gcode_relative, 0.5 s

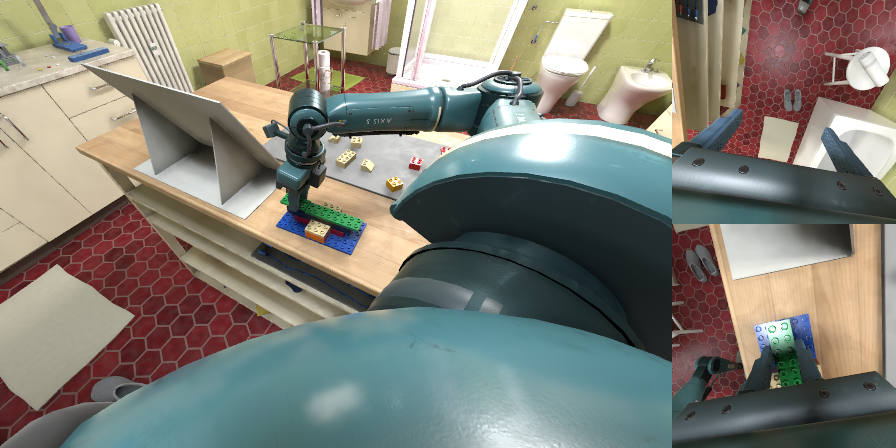R 421 -309 63, 20 6 -98, 29 -96 0, 31. L 611 239 317, 0 0 -100, -25 97 0, 110. Base. Head -48 49. Camera 81 -58 462, 44 -48 -76, -74 -67 0

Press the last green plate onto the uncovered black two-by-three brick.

T1 G91 G1 X-1.8 Y-0.5 Z-3.0 A0.0 B0.0 C0.0 S0.5
